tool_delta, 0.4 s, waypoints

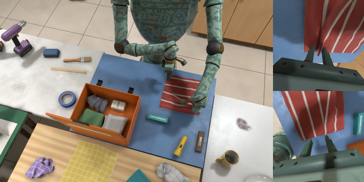R 177 1262 787, 4 97 -25, -24 -24 -94, 43. L 339 1342 612, 14 97 21, 25 -24 94, 25. Base. Camera 1368, -2 88 48, 100 2 0

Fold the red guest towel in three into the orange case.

R500500500500500500500 L499491492505500500500 B500500500
